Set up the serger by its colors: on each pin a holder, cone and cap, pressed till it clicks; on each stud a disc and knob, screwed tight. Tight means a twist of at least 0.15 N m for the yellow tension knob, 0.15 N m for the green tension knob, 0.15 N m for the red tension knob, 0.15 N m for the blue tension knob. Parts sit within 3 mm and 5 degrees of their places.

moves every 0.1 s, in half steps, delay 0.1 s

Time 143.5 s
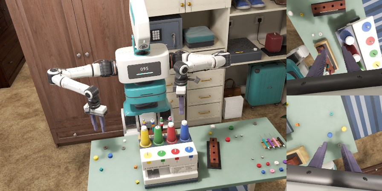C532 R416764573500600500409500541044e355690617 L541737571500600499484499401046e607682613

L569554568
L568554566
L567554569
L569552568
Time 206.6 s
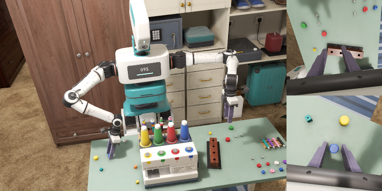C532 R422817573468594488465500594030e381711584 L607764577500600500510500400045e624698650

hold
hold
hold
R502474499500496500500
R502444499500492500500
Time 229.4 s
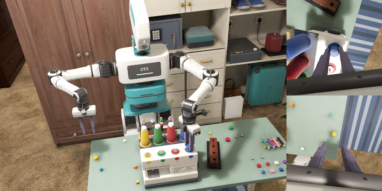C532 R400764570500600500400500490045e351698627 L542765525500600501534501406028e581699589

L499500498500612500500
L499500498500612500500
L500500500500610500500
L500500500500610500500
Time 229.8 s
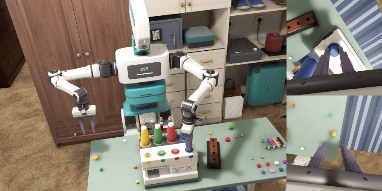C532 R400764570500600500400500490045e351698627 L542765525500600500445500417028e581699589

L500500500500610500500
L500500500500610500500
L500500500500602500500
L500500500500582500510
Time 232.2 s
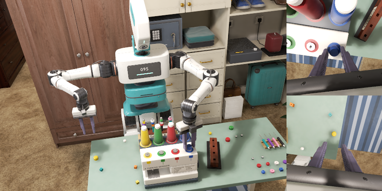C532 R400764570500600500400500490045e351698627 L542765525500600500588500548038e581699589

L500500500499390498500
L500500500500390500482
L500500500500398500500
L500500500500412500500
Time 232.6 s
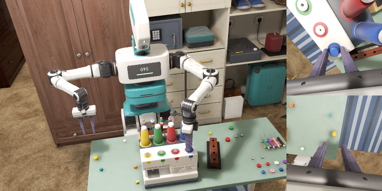C532 R400764570500600500400500490045e351698627 L542765525500600500516500599030e581697589

L500500500500448500500
L499500498500482500500
hold
hold
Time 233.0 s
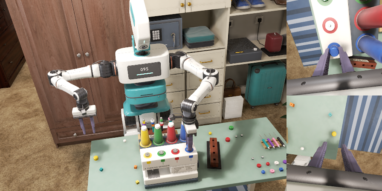C532 R401764570500600500400500490045e351698627 L542765525500600500492500600027e581697589

L499500498500502500490
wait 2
L499500498500538500500
L499500498500576500500
L499500498500598500500
L499500498500608500500
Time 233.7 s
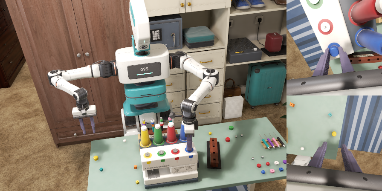C532 R401764570500600500400500490045e351698627 L542765525500600500519500598027e581697589

L499500498500612500500
L500500500500612500500
L500500500500612500500
L500500500500612500500
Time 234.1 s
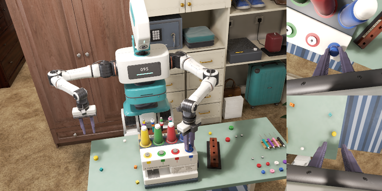C532 R400764570500600500400500490045e351698627 L542765525500600500585500553027e581698589

L500500500500612500500
L500500500500610500500
L500500500500610500500
L500500500500612500500
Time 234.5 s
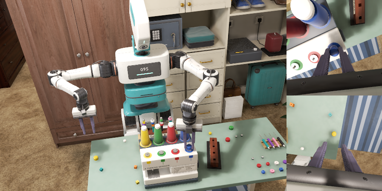C532 R400764570500600500400500490045e351698627 L542765525500600500596500472027e581698589

L500500500500612500500
L500500500500610500500
L500500500500610500500
L500500500500610500500
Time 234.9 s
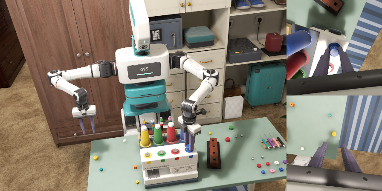C532 R400764570500600500400500490045e351698627 L542765525499600500544500410027e581699589

L502500499500610500500
L502500499500612500500
L502500499500612500500
L502500499500610500500
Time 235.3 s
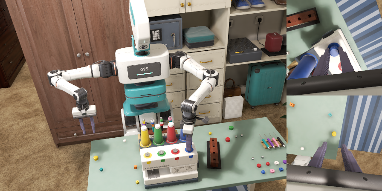C532 R400764570500600500400500490045e351698627 L542765525500600501453500412027e581699589

L502500499500610500500
L501500497500610500500
L501500497500602500500
L501500497498582501511
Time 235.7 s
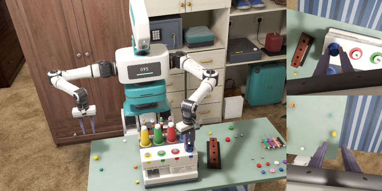C532 R400764570500600500400500490045e351698627 L542765525500600501406500465027e581699589

L501500497498516501500
L501500497500446500500
L501500497500406500500e497492499
L501500497500392500500
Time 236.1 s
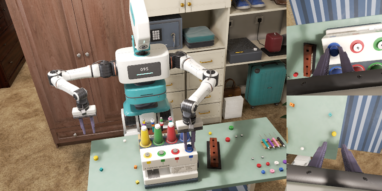C532 R400764570500600500400500490045e351698627 L542765525500600501402500479027e581699589

L500500500500388500500
L498498501500388500500
L498500501500388500500
L500500500500390500500
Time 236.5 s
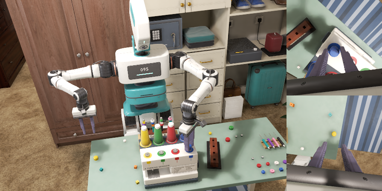C532 R400764570500600500400500490045e351698627 L542765525500600501458501409038e581698589

L500500500499390498500
L500500500499390498500
L500500500498390501500
L500500500498388501500
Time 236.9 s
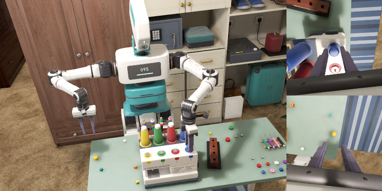C532 R400764570500600500400500490045e351698627 L542765525500600500529500404038e581698589

L500500500500388500500
L500500500500390500500
L500500500500390500500
L500500500500390500500
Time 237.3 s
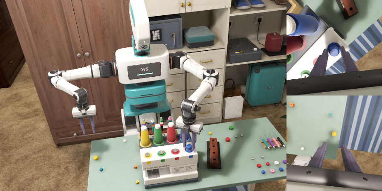C532 R400764570500600500400500490045e351698627 L542765525500600500590500457038e581698589

L500500500500390500500
L500500500500388500500
L500500500500388500500
L500500500500390500500
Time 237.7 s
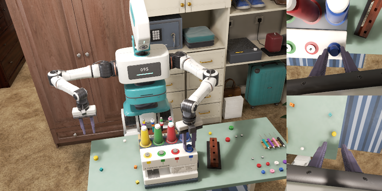C532 R400764570500600500400500490045e351698627 L542765525500600500592500538038e581699589

L500500500500390500500e501494502
L500500500500390500500
L502500499500398500500
L500500500500420500482
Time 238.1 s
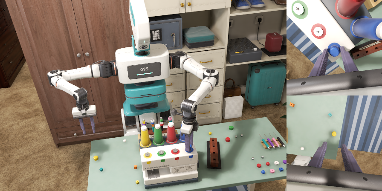C532 R400764570500600500400500490045e351698627 L542765525500600500534500594038e581698589

L500500500500486500500
L500500500500554500500
L500500500500592500500
L500500500500606500500
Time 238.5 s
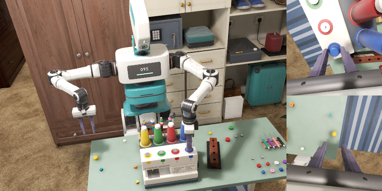C532 R400764570500600500400500490045e351698627 L542765525500600500521500598032e581698589

L499500498500610500500
L500500500500610500500
L500500500500610500500
L500500500500610500500
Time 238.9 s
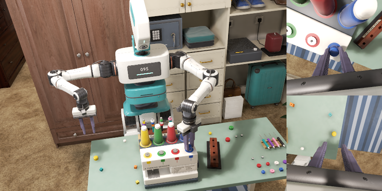C532 R400764570500600500400500490045e351698627 L542765525500600500590500544028e581698589

L500500500500612500500
L500500500500612500500
L500500500500610500500
L500500500500610500500
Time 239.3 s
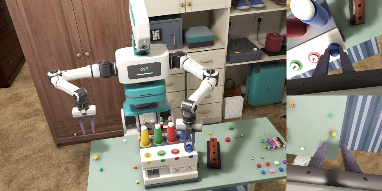C532 R400764570500600500400500490045e351698627 L542765525500600500593500462028e581699589

L500500500500610500500
L500500500500612500500
L500500500500612500500
L500500500500610500500
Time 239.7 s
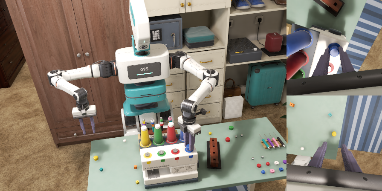C532 R400764570500600500400500490045e351698627 L542765525500600500544500410028e581699589

L500500500500610500500
L500500500500612500500
L500500500500612500500
L500500500500610500500
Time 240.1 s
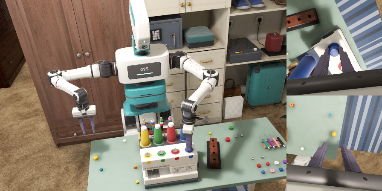C532 R400764570500600500400500490045e351698627 L542766525500600500453500412028e581699589

L500500500500610500500
L500500500500610500500
L500500500500602500500
L500500500500586500500
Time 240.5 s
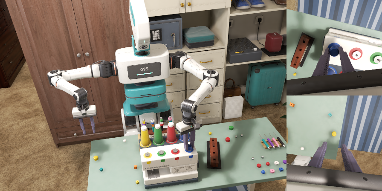C532 R400764570500600500400500490045e351698627 L542766525500600500406500465028e581699589

L500500500500552500500
hold
L500498500500504500500
hold
